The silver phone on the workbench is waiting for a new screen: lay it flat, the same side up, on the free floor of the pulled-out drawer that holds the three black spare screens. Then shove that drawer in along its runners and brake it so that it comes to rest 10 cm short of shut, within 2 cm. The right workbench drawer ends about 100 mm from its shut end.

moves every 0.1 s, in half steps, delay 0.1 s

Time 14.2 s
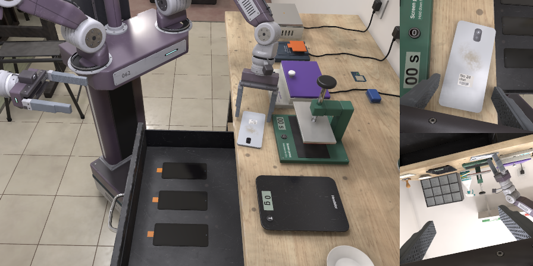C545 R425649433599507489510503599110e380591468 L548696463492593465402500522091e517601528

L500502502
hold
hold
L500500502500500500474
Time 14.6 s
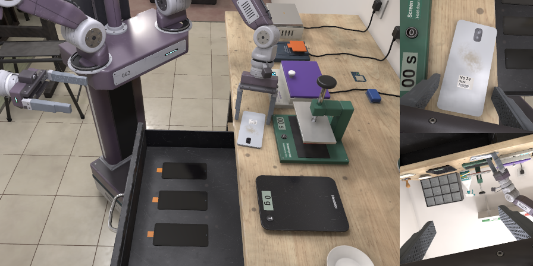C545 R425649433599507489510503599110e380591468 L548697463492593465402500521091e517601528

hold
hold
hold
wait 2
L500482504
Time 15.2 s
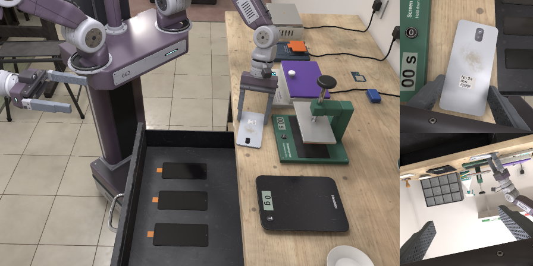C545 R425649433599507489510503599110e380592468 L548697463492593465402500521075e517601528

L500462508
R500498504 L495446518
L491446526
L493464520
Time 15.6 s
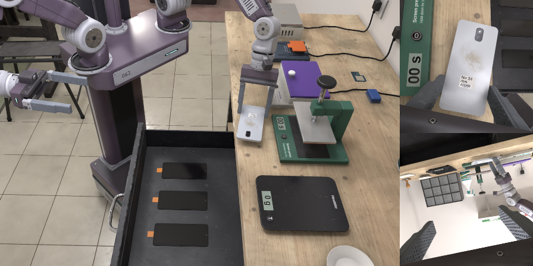C545 R425649433599507490510503599110e380592468 L547690465493593465402500521075e515598530

hold
hold
L502498500
hold
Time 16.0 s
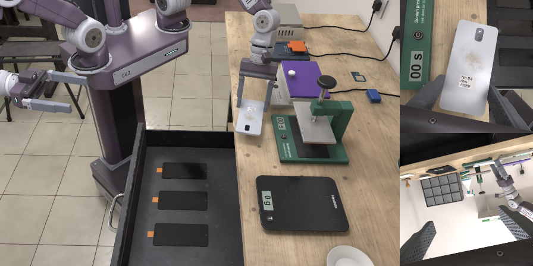C545 R425649433599507489510503599110e380592468 L546687466492593465402500521075e514595532

L488496498498498500500
L464496487500494500500
L447496476500484500500
L439496470500472500500
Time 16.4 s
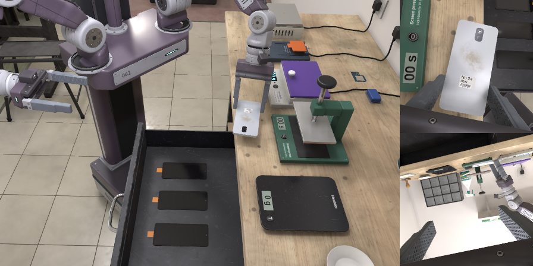C545 R425649433599507489510503599110e380592468 L542687464494594465402500518075e512594532

R502510496498498502500 L441496470498464502500
R508528484494496506500 L447496474498462502500
R513542474488492510500 L453496477498460502500
R513548474480486515500 L455496477500460502500
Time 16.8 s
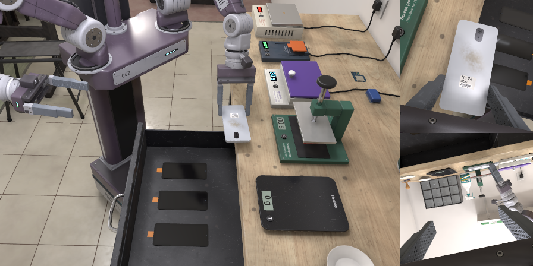C545 R426653430599509491508506599110e380593466 L530687458503593464400500492075e503590530

R511544476475482521496 L455496477500460502500
R511540480473482523500 L455496477498460500500
R508536484473482521489 L455496479498460500500
R508536486473482521500 L453496481498460502500
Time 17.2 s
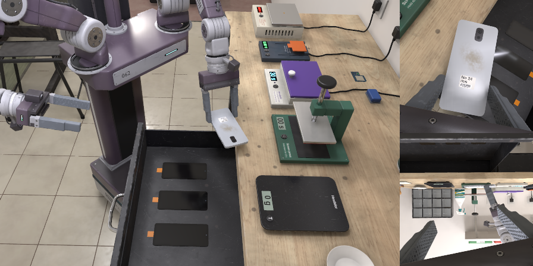C545 R428662425597523502493524597099e382597459 L521687452513593467407500464075e495590527

R506536484473482523493 L453496481498460502500
R507534482473482523500 L453498479498460500500
R507534482473482521492 L453500479500460500500
R507536482473482521500 L453502481498460500500
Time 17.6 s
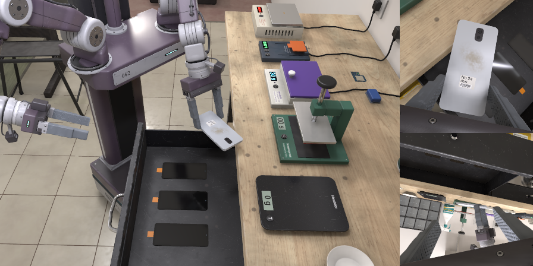C545 R429670421592539509475539589084e386598456 L511686448522593472421500439075e488591523

R507536482473482523493 L455510481498460502500
R505534482471482523500 L456518483498460502500
R505534482471482523492 L462526485498460500500
R505536482473482521500 L466534489498460500500
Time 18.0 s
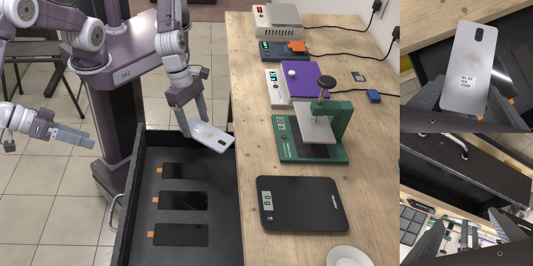C545 R431678417583555512457550575069e391598454 L501690443529594480442500418075e481597516

R505534480473482521493 L474544491498460500500
R505534480473482523500 L482550495498460500500
R505534480473482523493 L492564500498464500500
R505534480473480521500 L500584504498470500500
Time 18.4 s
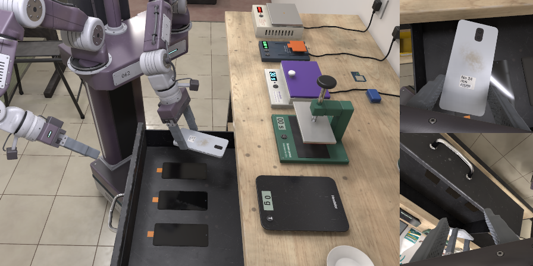C545 R431686412571569511439554558055e396598452 L497700441534593489469500405075e476608509

R505534478473480521492 L516596504500478500500
R505534480473482523500 L540596503
R507532480471482523493 L566582502498498500500
R507532482471482521500 L590562503
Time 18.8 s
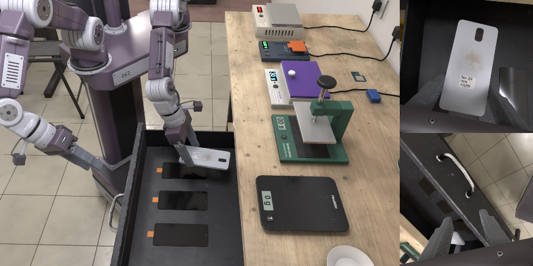C545 R432694407558581506424552538040e401597452 L502720442535594494481500402075e477623502

R505534482473482521496 L600546501
R505534482473482523500 L598540501
R507536482473482523500 L580538502
R507540480473482521500 L556532502
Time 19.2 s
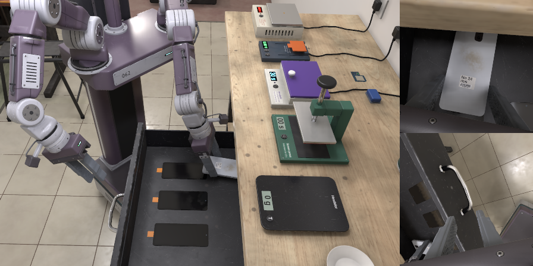C545 R434701403545589496412545517036e406596452 L521731441534594493481500402075e488633501

R511546482475484519500 L530522501
R514552484482488513500 L512512500
R512542488490492508500
R506520496 L500500502
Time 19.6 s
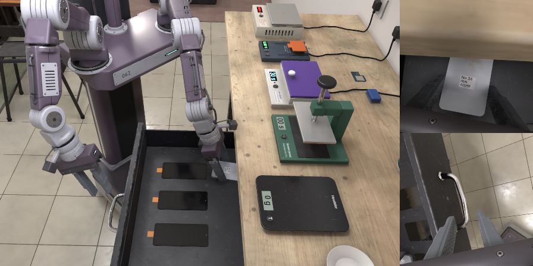C545 R436712399535593487406535502036e412599450 L527735441535593493481499402075e492640501

R502502502498500502500
hold
hold
R500498502
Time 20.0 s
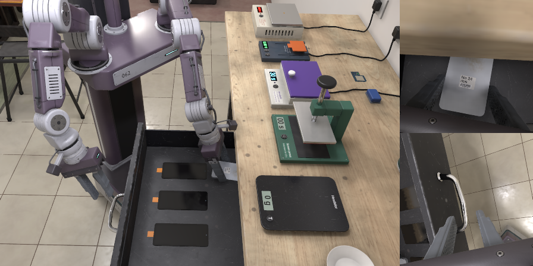C545 R437713398534593486406534501036e413600448 L527736441535593493481500402075e492640501

hold
hold
R500496504
hold
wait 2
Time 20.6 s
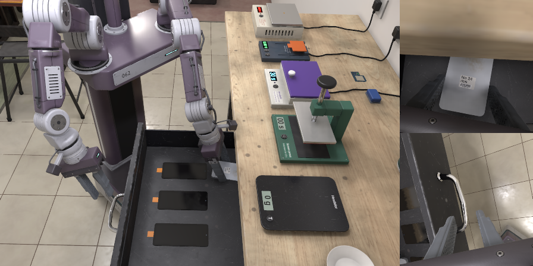C545 R437713398534593486406534501036e413600449 L527736441535593493481500402075e492640501

L500500502500498500516
hold
hold
hold
L498490504
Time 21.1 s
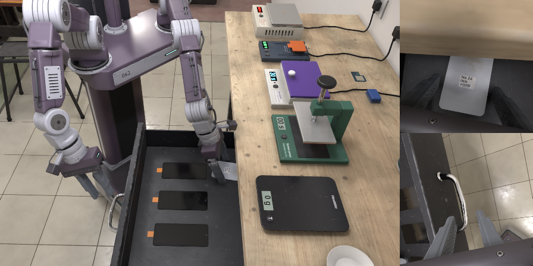C545 R437713398534593486406534501036e413600448 L527736441535593493482500402091e492641501

L490472506
L480446505
L472424507
L468410511
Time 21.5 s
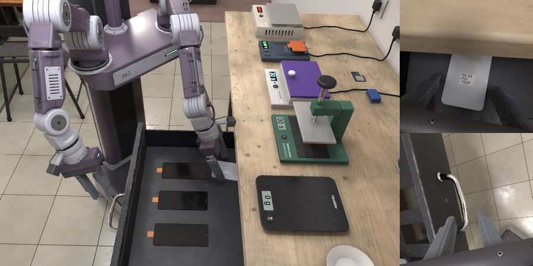C545 R437713398534593486406534501036e413600448 L525730441535593493482500402091e491635501

L466404515
L467402519
L469402527
L473406535
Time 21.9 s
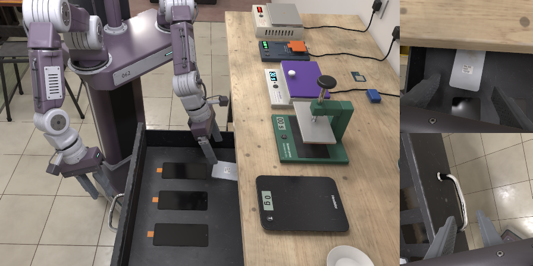C545 R437713398534593486406534501036e413600448 L518711444535593493482499402091e487617505

L475410541
L479422537
L485438532
L491460522
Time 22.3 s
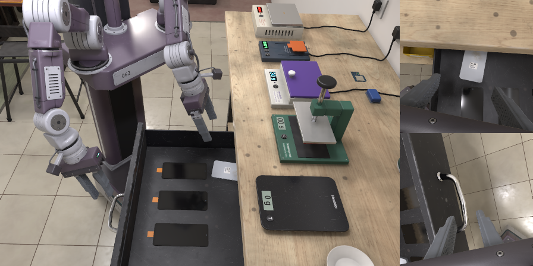C545 R437713398534593486406534501036e413600448 L513693451535593492482499402091e484602513

L496482510
hold
L500498502
hold
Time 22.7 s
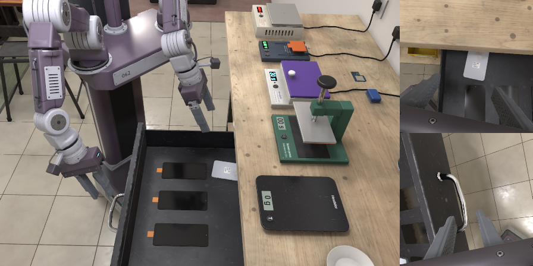C545 R437713398534593486406534501036e413600448 L512688453535593493482500402091e483598516

hold
hold
R512528498500500500497
R526556495
R530566493
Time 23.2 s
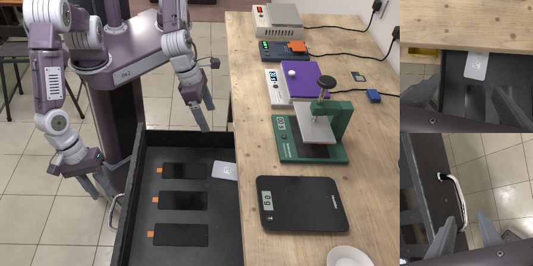C545 R438715398534593486406534501036e413601447 L512688453535593493482500402091e483598516

R526556493
R516534496
R508512498
R502500502
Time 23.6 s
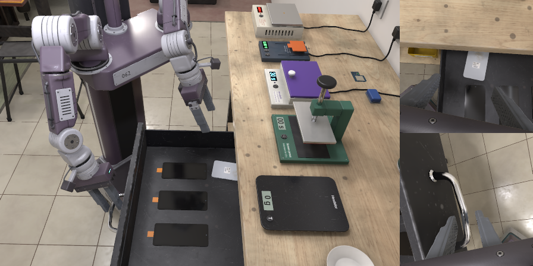C545 R443727396533593487406534501033e417611442 L512688453535593493482500402091e483598516

hold
R500498502
R500498502498500500475
hold
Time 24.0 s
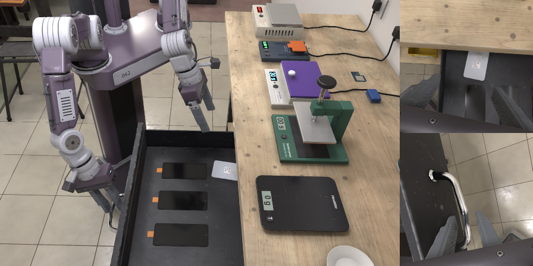C545 R443727396534593486406534501033e417611442 L512688453535593493482500402091e483598516

hold
hold
hold
hold
R518498503
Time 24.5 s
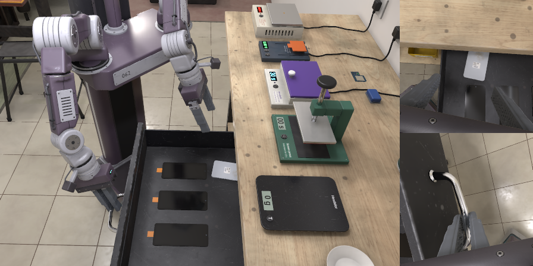C545 R443727396534593486406534501013e417611442 L512688453535593493482500402091e483598516

R540498503
R574498502
R596498503
R612498501
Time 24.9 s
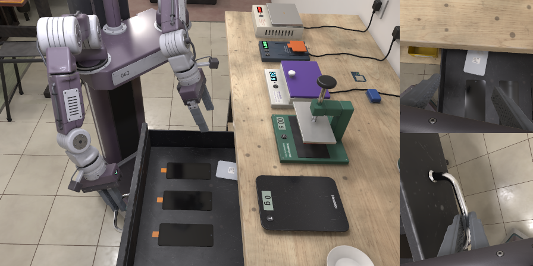C545 R449727396533593485406534502013e422611442 L511688453535593493482500402091e483598516

R618498501
R616498501500496498500
R614498501
R612498501
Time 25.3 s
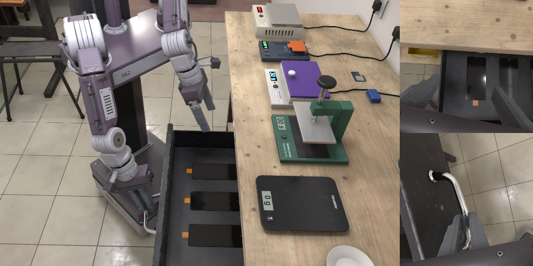C545 R471727396533593485406533502013e435615444 L512688453535593493482500402091e483598516

R616498501
R616498501 L502500502
R616498501
R604498501
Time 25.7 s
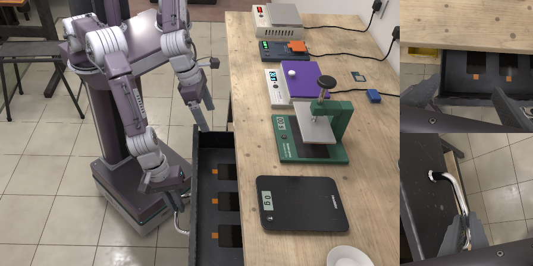C545 R493727396533593486406533502013e447622447 L512688453535593493482500402091e483598516

R590498503
R566498502
R546498501
R526498503
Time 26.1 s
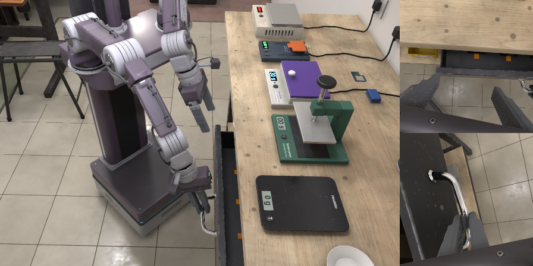C545 R511727396533593486406533502013e455631449 L512688453535593493482500402091e483598516

hold
hold
R506498502
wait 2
R500498502500500500500
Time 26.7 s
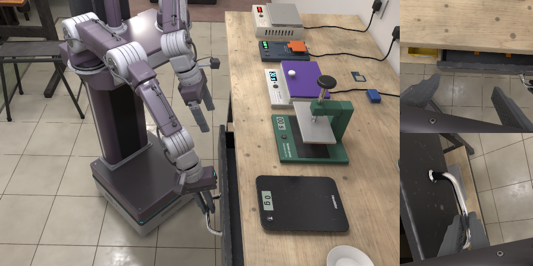C545 R513727396533593486406534502013e456633450 L512688453535593493482500402091e483598516

hold
hold
hold
R500498502500500500500
hold
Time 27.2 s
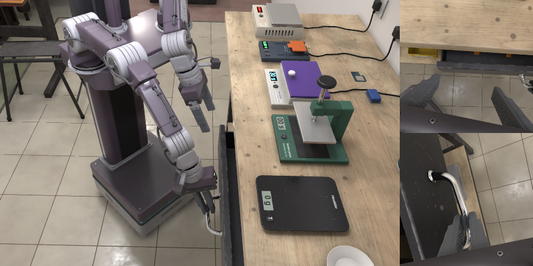C545 R513727396533593486406534503012e456633450 L512688453535593493482500402091e483598516

hold
hold
R500498502498498500520
hold
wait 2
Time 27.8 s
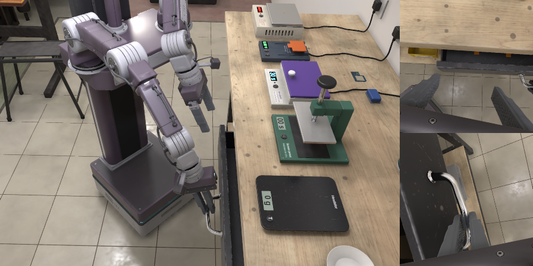C545 R513727396533593486406534504013e456633450 L512688453535593493482500402091e483598516

R498492504498498500500
R492468508498494498500
R482440511
R466414515
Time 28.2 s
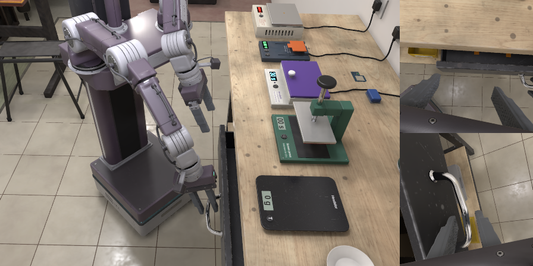C545 R512725396534593486406534502032e455630450 L512688453535593493482500402091e483598516

R454404517
R452412517
R458432515
R476462509
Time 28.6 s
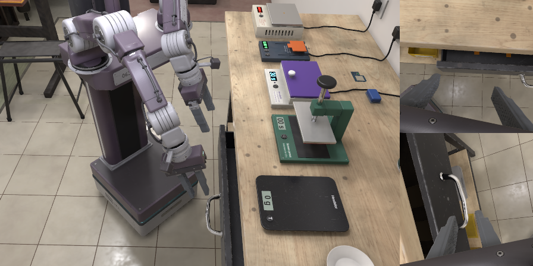C545 R504708399535593485406535501032e449611453 L512688453535593493482500402091e483598516

hold
R498498502500500502500
hold
R500498504
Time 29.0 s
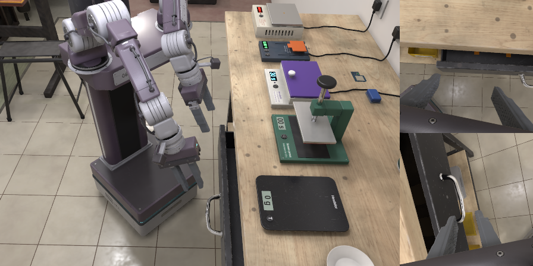C545 R501703399534593486406534501032e447607455 L512688453535593493482500402091e483598516

hold
hold
hold
hold
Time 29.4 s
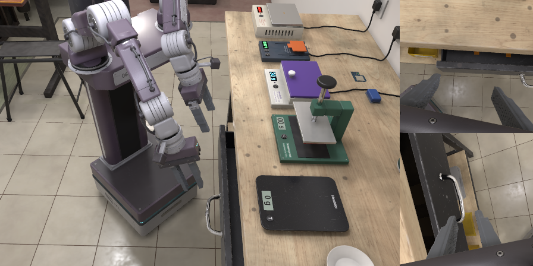C545 R501703400534593486406534501032e447607455 L512688453535593493482500402091e483598516

hold
hold
hold
hold
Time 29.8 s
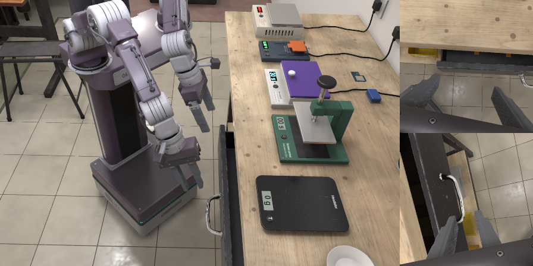C545 R501703400534593486406534501032e447607455 L512688453535593493482500402091e483598516

hold
hold
hold
hold
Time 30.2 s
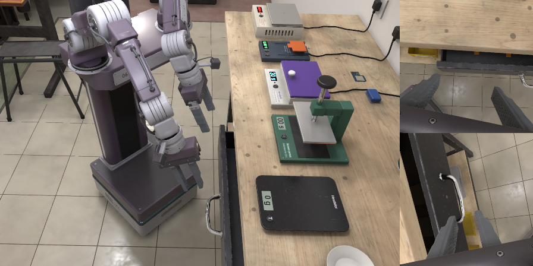C545 R501703400534593486406534501032e447607455 L512688453535593493482500402091e483598516

done
